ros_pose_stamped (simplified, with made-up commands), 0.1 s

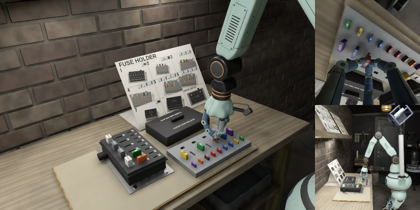R 389 37 65, 11 1 -99, -10 100 0, 3, tips 0 -12 145, 5 7 143, -5 7 143. Base. Camera -175 546 555, 80 -41 -44, -48 -87 -6
pose: {position: {x: 0.3891, y: 0.0375, z: 0.0654}, orientation: {x: -0.048, y: 0.997, z: 0.002, w: 0.054}}
gripper: {position: 0.0033}
thumb: {thumb_x: 0.0000, thumb_y: -0.0121, thumb_z: 0.1452}
index: {index_x: 0.0051, index_y: 0.0066, index_z: 0.1432}
middle: {middle_x: -0.0050, middle_y: 0.0068, middle_z: 0.1427}
base: {forward: 0.0000, left: 0.0000, turn_left: 0.000}

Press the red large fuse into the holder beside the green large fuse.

pose: {position: {x: 0.3930, y: 0.0550, z: 0.0985}, orientation: {x: -0.102, y: 0.993, z: 0.003, w: 0.053}}
gripper: {position: 0.0263}
thumb: {thumb_x: 0.0000, thumb_y: 0.0148, thumb_z: 0.1272}
index: {index_x: -0.0217, index_y: -0.0126, index_z: 0.1173}
middle: {middle_x: 0.0206, middle_y: -0.0114, middle_z: 0.1188}
base: {forward: -0.0001, left: -0.0001, turn_left: 0.000}
